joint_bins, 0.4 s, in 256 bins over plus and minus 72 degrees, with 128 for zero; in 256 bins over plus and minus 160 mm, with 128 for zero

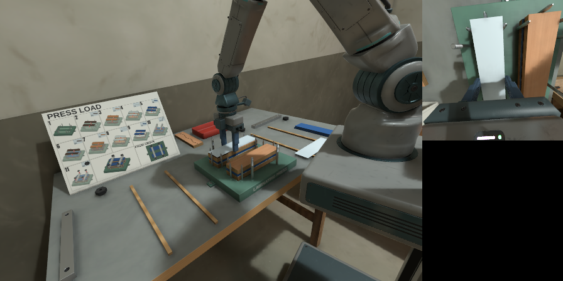R joints -37 33 -27 124 30 30 91, 458 105 83, 0 0 -100, -97 22 0, 54. Torso joints 585. Base. Camera 61 612 404, 63 -65 -42, -75 -66 -10

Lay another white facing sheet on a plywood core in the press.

128 128 128 128 128 128 128 160 128 128 128 128
